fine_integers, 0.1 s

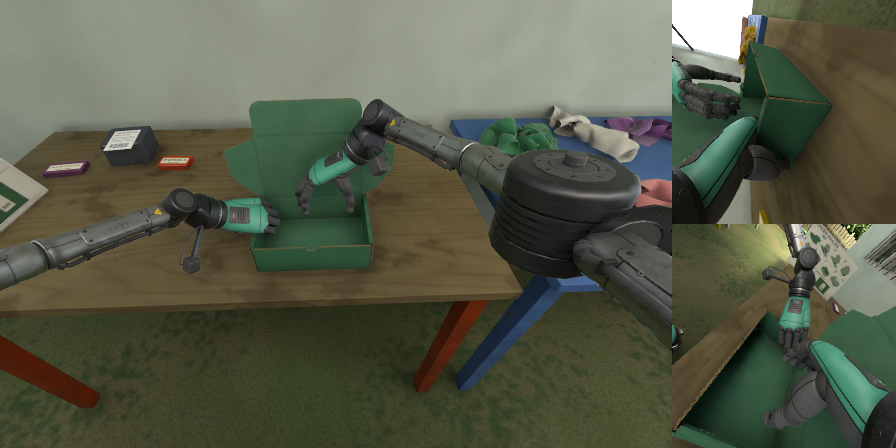R 619 -3 889, 1 0 -100, 2 100 0, 80, tips 15 -1 125, 21 94 125, 4 94 125, -12 95 121, -27 94 107. L 640 158 805, 58 -3 -81, 0 100 -4, 4, tips 11 -44 123, 21 -63 124, 5 -63 125, -12 -64 121, -27 -64 109. Base. Head -2 40. Camera 122 -3 1336, 71 -3 -71, -3 -100 0
61929,-306,88881,346,31299,-4,7987,1475,-83,12452,2078,9414,12513,385,9395,12514,-1243,9493,12137,-2736,9412,10736,63983,15823,80493,-167,25193,-437,361,1069,-4417,12343,2085,-6262,12389,470,-6293,12492,-1235,-6370,12127,-2711,-6401,10891,0,0,0,-348,6967

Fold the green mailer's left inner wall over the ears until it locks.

62504,-191,89148,369,31286,-46,7977,1484,-32,12457,2073,9396,12510,376,9351,12505,-1238,9446,12134,-2767,9556,10722,64514,15937,80151,-182,25199,-430,16,1815,-7453,10782,2029,-5159,11993,398,-5350,12160,-1172,-6036,12001,-2688,-6308,10842,-4,-5,-1,-344,6966
